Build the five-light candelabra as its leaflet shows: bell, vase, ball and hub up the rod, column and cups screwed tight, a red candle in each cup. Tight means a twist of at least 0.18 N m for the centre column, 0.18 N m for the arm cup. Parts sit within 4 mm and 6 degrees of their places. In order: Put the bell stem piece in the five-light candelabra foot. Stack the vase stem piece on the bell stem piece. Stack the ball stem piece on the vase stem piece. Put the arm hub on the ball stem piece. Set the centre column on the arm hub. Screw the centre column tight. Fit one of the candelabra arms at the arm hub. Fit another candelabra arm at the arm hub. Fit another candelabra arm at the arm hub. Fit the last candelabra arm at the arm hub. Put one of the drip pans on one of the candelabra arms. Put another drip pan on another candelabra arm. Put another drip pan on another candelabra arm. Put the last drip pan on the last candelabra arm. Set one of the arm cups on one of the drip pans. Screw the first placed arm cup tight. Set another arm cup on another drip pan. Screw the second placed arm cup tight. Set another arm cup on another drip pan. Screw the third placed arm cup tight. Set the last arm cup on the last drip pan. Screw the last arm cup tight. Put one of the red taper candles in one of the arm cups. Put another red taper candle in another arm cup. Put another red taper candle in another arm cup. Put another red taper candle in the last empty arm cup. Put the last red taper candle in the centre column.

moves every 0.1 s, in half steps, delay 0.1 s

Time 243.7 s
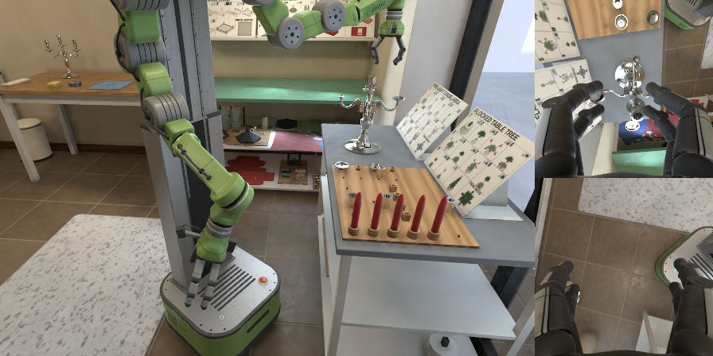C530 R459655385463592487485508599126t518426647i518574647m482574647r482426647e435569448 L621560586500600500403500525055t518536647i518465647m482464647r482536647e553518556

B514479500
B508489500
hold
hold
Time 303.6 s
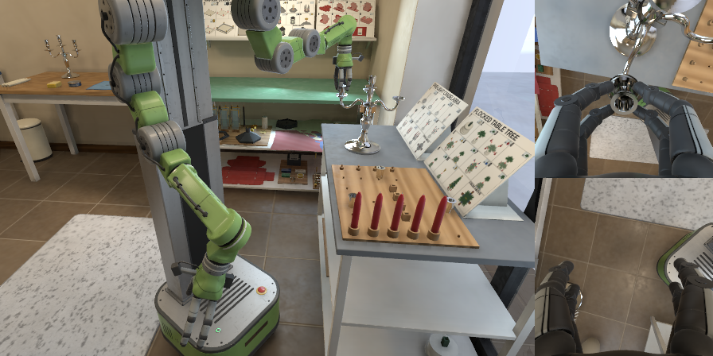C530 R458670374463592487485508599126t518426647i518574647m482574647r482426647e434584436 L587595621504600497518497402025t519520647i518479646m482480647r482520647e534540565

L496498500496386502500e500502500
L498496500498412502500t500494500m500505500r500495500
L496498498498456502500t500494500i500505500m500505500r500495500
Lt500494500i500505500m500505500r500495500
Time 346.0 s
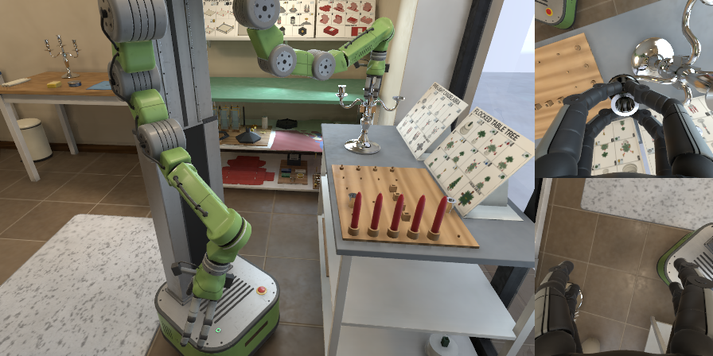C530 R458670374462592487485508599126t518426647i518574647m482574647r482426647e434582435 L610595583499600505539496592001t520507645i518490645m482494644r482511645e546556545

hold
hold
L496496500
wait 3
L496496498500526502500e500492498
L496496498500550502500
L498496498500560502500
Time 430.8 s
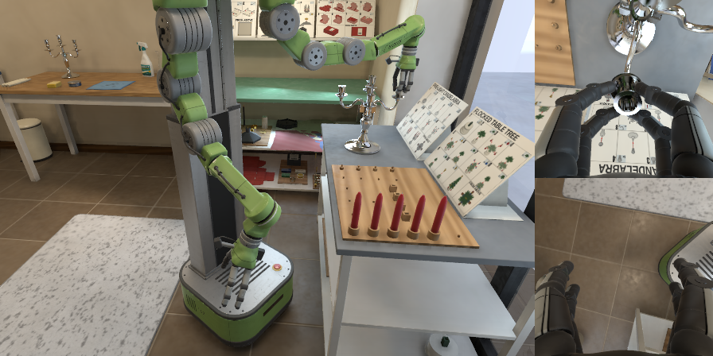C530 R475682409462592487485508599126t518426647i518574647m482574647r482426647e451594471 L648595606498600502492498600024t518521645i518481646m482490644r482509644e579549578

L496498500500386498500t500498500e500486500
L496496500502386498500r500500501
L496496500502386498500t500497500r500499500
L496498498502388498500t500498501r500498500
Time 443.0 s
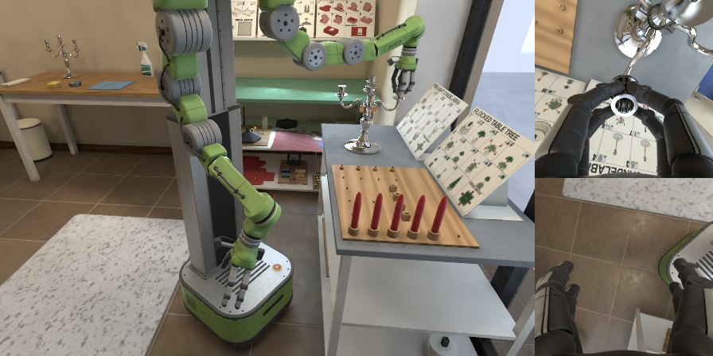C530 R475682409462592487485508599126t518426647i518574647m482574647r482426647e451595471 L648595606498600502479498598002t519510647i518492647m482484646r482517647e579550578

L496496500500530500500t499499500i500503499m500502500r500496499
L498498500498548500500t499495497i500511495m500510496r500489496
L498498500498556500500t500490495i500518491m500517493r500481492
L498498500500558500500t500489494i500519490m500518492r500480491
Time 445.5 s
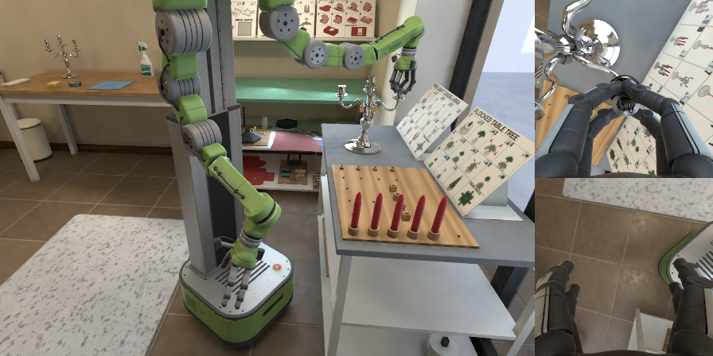C530 R475682409462592487485508599126t518426647i518574647m482574647r482426647e451595471 L648596606498600502595501530000t521504645i518493647m482492644r482514646e580555579

L498494500500540498500
L498496500500550500500
L498496502500548500500
L498494502500532500500
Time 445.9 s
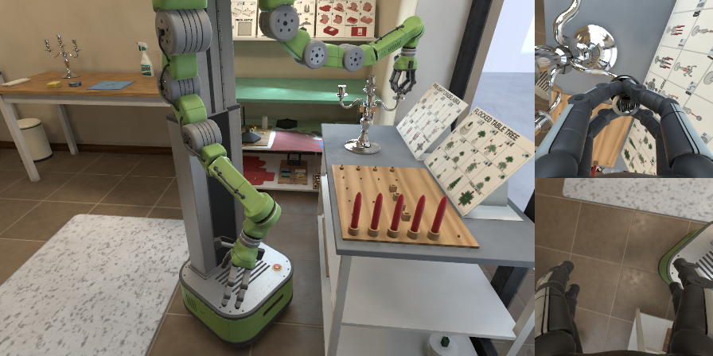C530 R475682409462592487485508599126t518426647i518574647m482574647r482426647e451595471 L648596606499600501600501510000t521503644i518492647m482493644r482513646e580556579

hold
hold
hold
hold
L498498500500500500500
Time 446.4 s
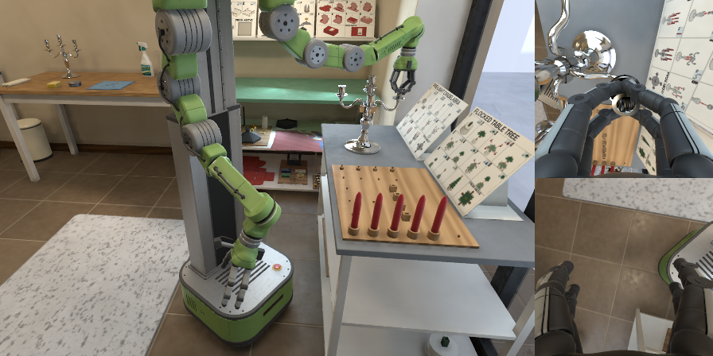C530 R475682409462592487485508599126t518426647i518574647m482574647r482426647e451595471 L648596606499600501600501497000t522502644i518492647m482494644r482512645e580556579

hold
hold
hold
L498498500500500500500
hold
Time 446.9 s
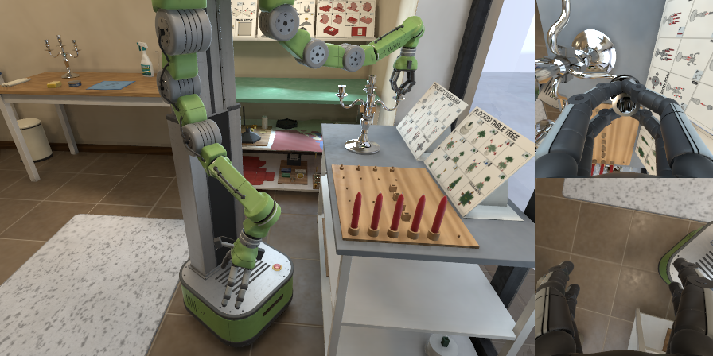C530 R475682409462592487485508599126t518426647i518574647m482574647r482426647e451595471 L648596606498600500600502498000t522503644i518492647m482494644r482512645e580556579

hold
Li500522489
Lt499493496
Lt499500499i500512494m500504498r500490496
Lt499513501i500495498m500492501r500502499
Lt498520502i500485500m500485503r500509501
Lt498521502i500483500m500484503r500510501
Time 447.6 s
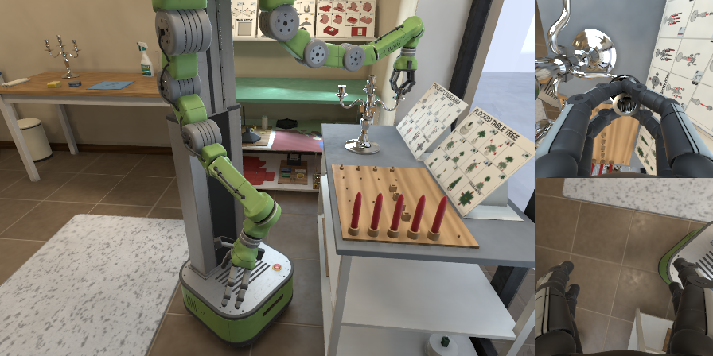C530 R475682409462592487485508599126t518426647i518574647m482574647r482426647e451595471 L648596606498600500600502499000t522505644i518492646m482492644r482513646e580555579

Lt498516501i500484501m500488502r500510501
Lt498504501i500494501m500495501r500505501
Lt498499500i500499500m500499500r500501500
Lt499496500i500502500
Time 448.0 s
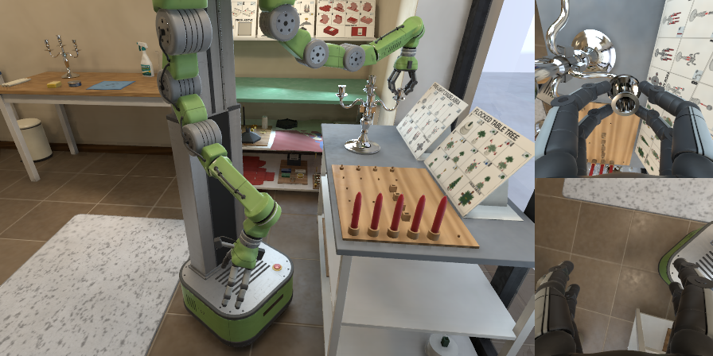C530 R475682409462592487485508599126t518426647i518574647m482574647r482426647e451595471 L648596606498600500600502498036t520526646i518475647m482477647r482523646e580555579

Li500502500m500501500
Lt500498500i500502500r500499500
hold
hold
hold
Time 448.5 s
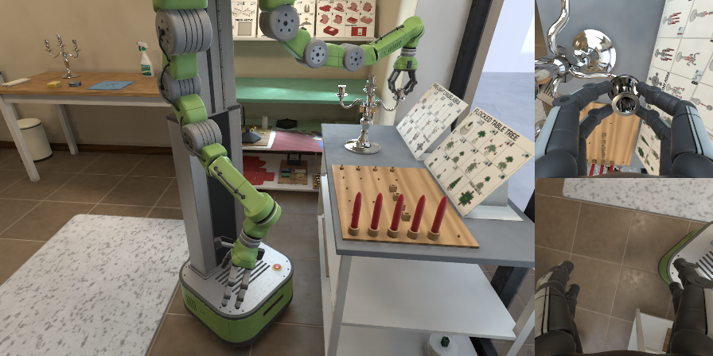C530 R475682409462592487485508599126t518426647i518574647m482574647r482426647e451595471 L648596606498600500600502498029t519522646i518477647m482478647r482522646e580555579

Re504488496 L496470500502506498500
L498444500t500502500i500499500m500498500r500502500
Re502496498 L503428486502508500500e509438493
L508432466500510504500
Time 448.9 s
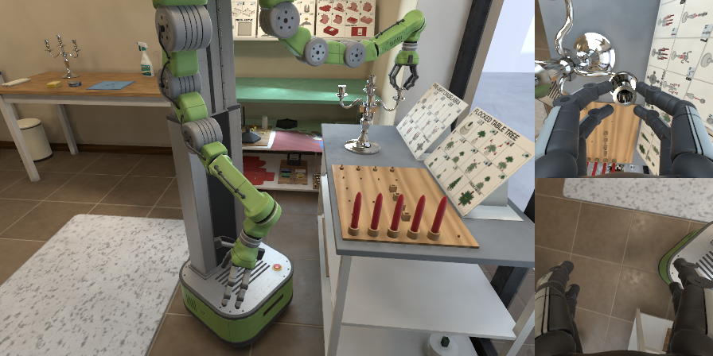C530 R475682409462592487485508599126t518426647i518574647m482574647r482426647e452594470 L648589606499600501600501495030t519523646i518477647m482477647r482523646e580552579

L518442439498512504500
L524462415496514504500
L525482397496516504500
L519496391496516504500
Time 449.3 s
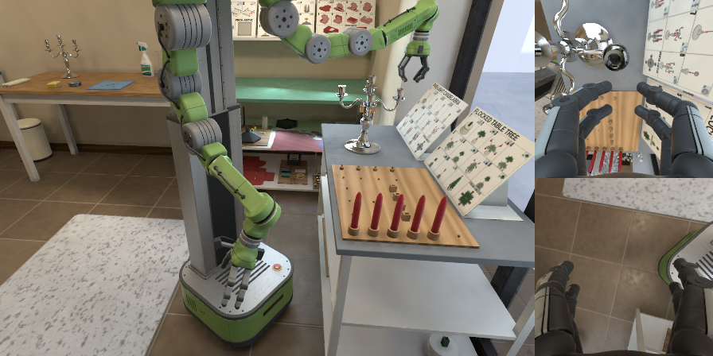C530 R475682409462592487485508599126t518426647i518574647m482574647r482426647e451594470 L653579592496600500599503486031t519524646i518477647m482476647r482524646e584540574

L507514390496516506500
L497526392496516506500
L487534395496518504500
L479538398496518504500
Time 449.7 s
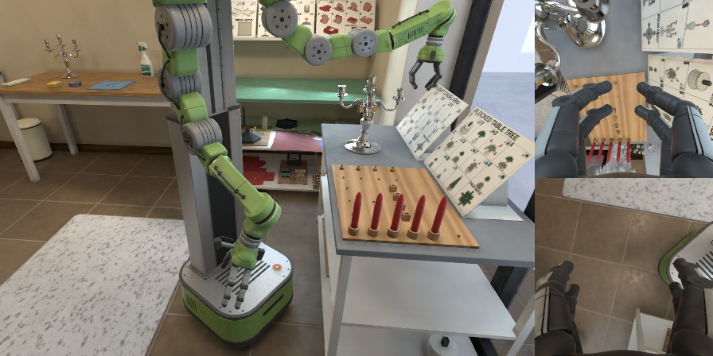C530 R475682409462592487485508599126t518426647i518574647m482574647r482426647e451594471 L655583569492600498596507474031t519524646i518477647m482476647r482524646e585540563

L470538400496516504500
L464538399494516504500
L458536399494516504500
L452530401494516506500
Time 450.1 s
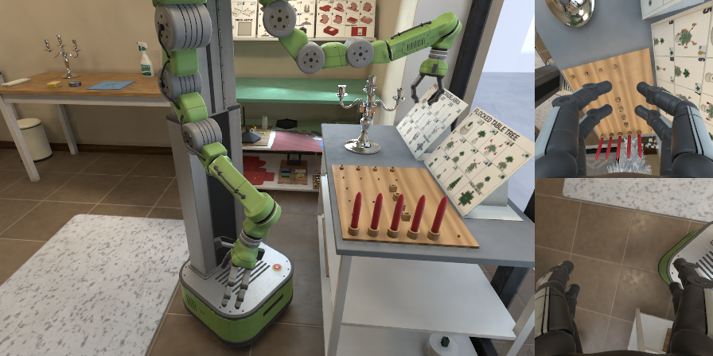C530 R475682409462592487485508599126t518426647i518574647m482574647r482426647e451594471 L649591548490599496592508462031t519524646i518477647m482476647r482524646e581547552

L446526404494516506500
L442526406494518506500
L440524408494518504500
L438522410494516504500
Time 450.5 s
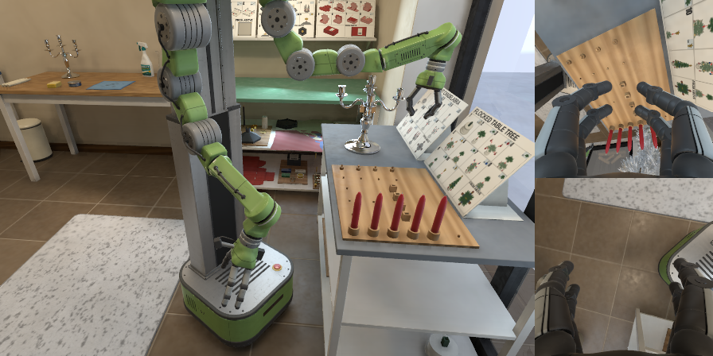C530 R475682409462592487485508599126t518426647i518574647m482574647r482426647e451594471 L638597528486599494587509451032t519524646i518477647m482476647r482524646e573552544

L436522410494516506500
L434522412494516506500
L431520413494516504500
L429518413494516504500
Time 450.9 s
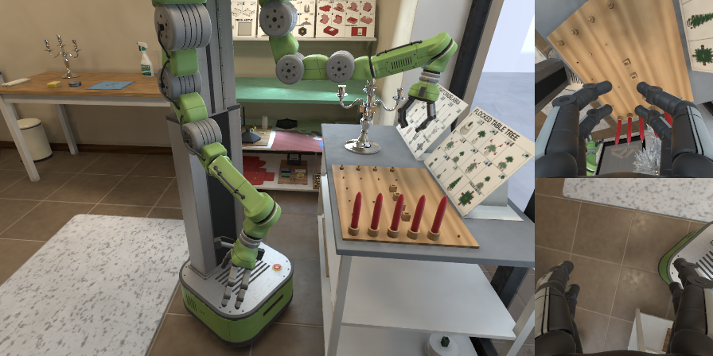C530 R475682409462592487485508599126t518426647i518574647m482574647r482426647e451594471 L624602509483598492580509441032t519524646i518477647m482476647r482524646e564556537

L427518415494516506500
L425518417492516505500
L425518417492516503500
L423520419494518504500
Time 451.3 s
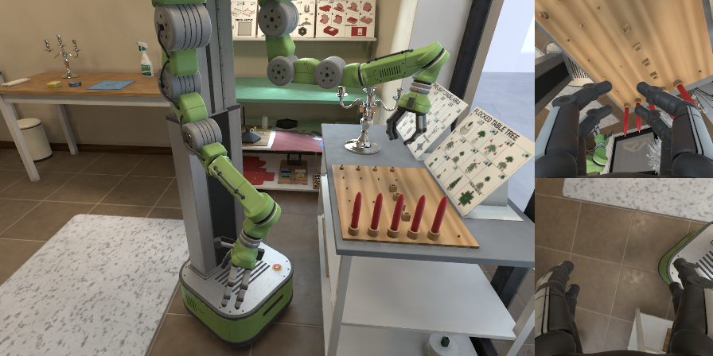C530 R475682409462592487485508599126t518426647i518574647m482574647r482426647e451594471 L609606491480597490572508431032t519524646i518477647m482476647r482524646e555560531

L423520421494516504500
L423520421492516503500
L423518421492516503500
L423518421492516503500
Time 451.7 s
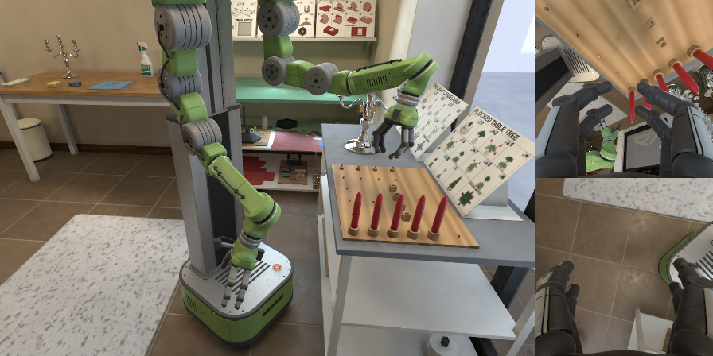C530 R475682409462592487485508599126t518426647i518574647m482574647r482426647e451594471 L593610474477596488563506423032t519524646i518477647m482476647r482524646e547564526

L423520421492516503500
L423520423492516503500
L423518423492516503500
L425516425490516503500
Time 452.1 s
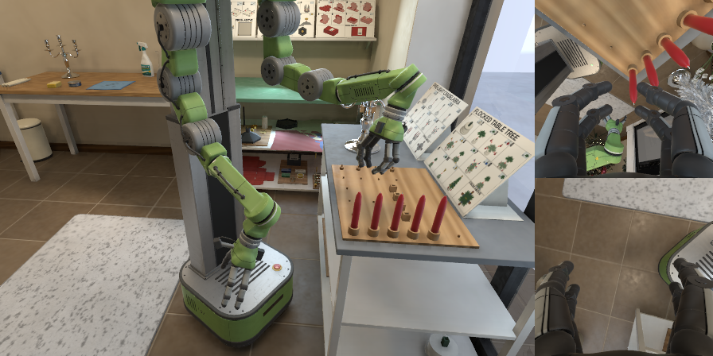C530 R475682409462592487485508599126t518426647i518574647m482574647r482426647e451594471 L577615457473595487554503416032t519524646i518477647m482476647r482524646e542568521

L434514436492512503500
L449512451494510502500
L472506474
L490500493
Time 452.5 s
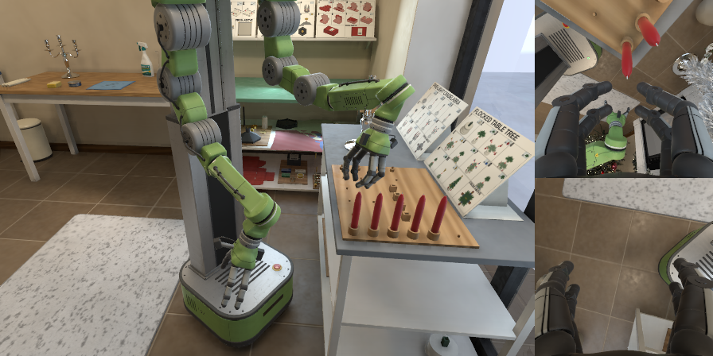C530 R475682409463592487485508599126t518426647i518574647m482574647r482426647e451594471 L565618444470594485546500411032t519524646i518477647m482476647r482524646e538571515

hold
hold
L500498502498500500500
L500502502
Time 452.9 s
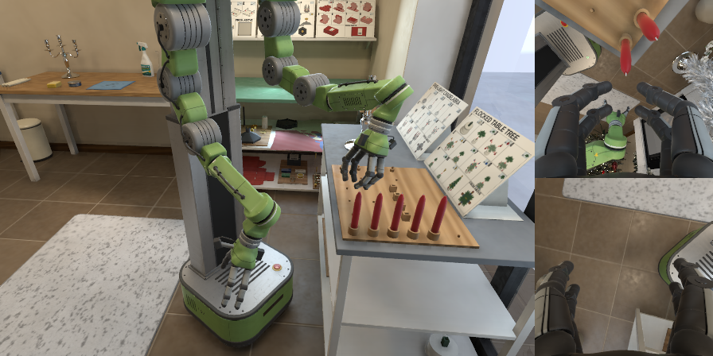C530 R475682409463592487485508599126t518426647i518574647m482574647r482426647e451594471 L564618444470594485546500411032t519524646i518477647m482476647r482524646e538571515

L500514500
L502528500500500502500
L502544500
L502556500
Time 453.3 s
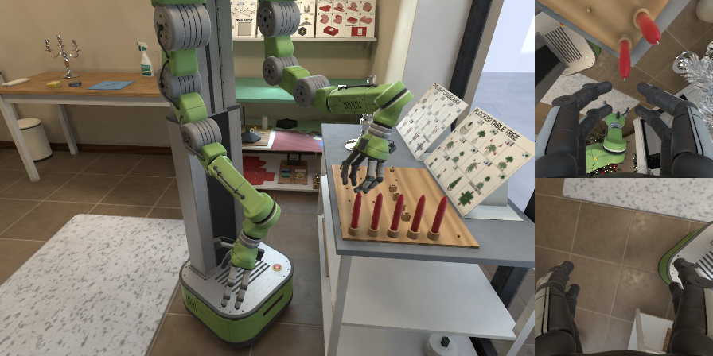C530 R475682409463592487485508599126t518426647i518574647m482574647r482426647e451594471 L565622444469594484546500411032t519524646i518477647m482476647r482524646e538572515

L500562500
L500558502t500498500i500504500m500503500r500497500
L498546504t500492500i500506500m500509500r500492500
L498530502t500489500m500511500r500489500
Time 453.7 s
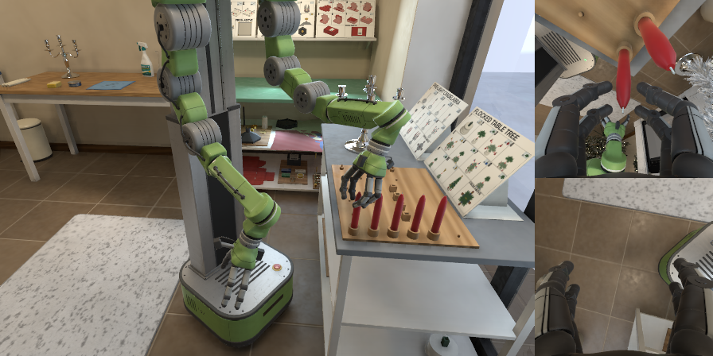C530 R475682409463592487485508599126t518426647i518574647m482574647r482426647e451594471 L565635444469594485546500411029t519523646i518478647m482477647r482523646e538577515

L498514500t500496500i500506500m500505500r500495500
L500504502t500496500i500506500m500505500r500495500
Lt500499499i500506498m500504498r500497499
Lt500494497i500509496m500509496r500492496
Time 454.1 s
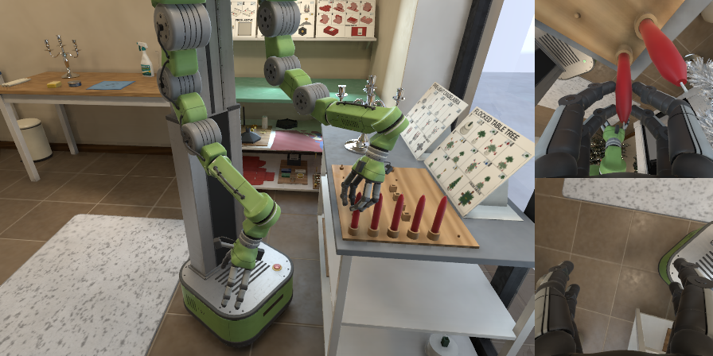C530 R475682409463592487485508599126t518426647i518574647m482574647r482426647e451594471 L565638444469594484546500411018t519517647i518483648m482485647r482515647e538578515

Lt500491496i500513494m500512495r500489495
Lm500509496
Lt500491497
hold
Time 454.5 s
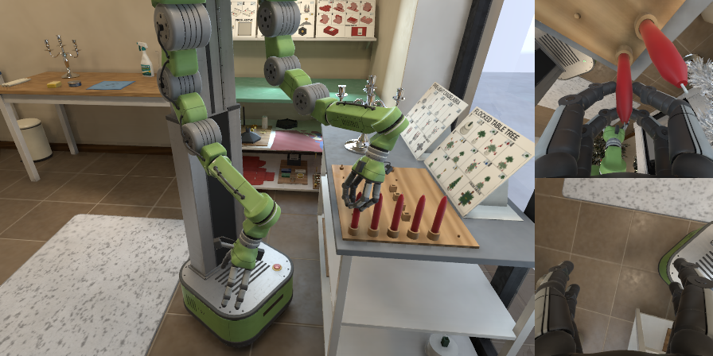C530 R475682409463592487485508599126t518426647i518574647m482574647r482426647e451594471 L565638444469594484546500411016t519516646i518484646m482494643r482507643e538579515

hold
Lt500491497
hold
L500498502
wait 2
L500472502
R500498502 L502446504
L505422508500494500500
R500496502 L513414517500486500500
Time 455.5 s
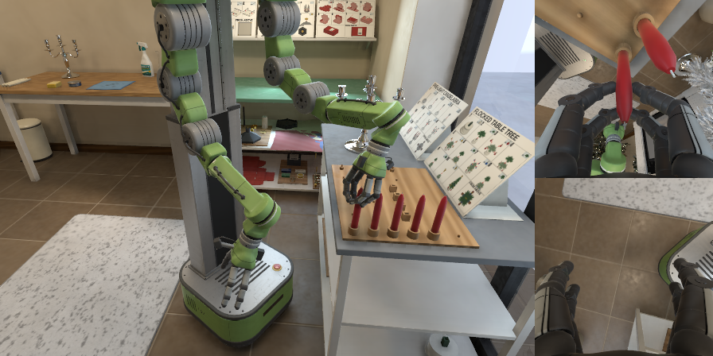C530 R475682409462592487485508599126t518426647i518574647m482574647r482426647e451594471 L565632444470594484546499411016t519516646i518484646m482494643r482507643e538577516

L532410532500478500500
L549416549500472502500
R498498502 L562426562500468502500
L572438571502468502500
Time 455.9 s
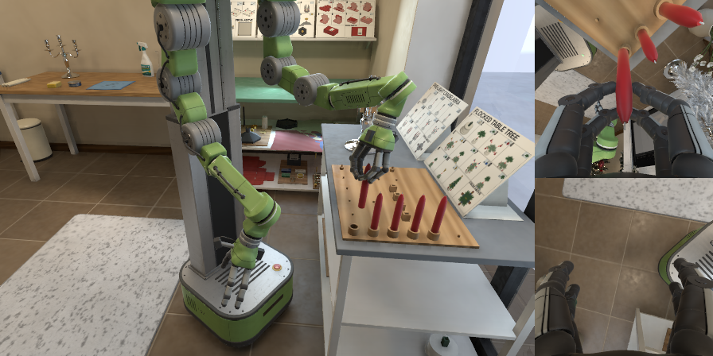C530 R475682409463592487485508599126t518426647i518574647m482574647r482426647e451594471 L572615450473594479558499419016t519516646i518484646m482494643r482507643e539571520

R500496502 L575450575502468500500
R500496500 L579456577502468500500
L579462579502468500500
L579464579500468500500
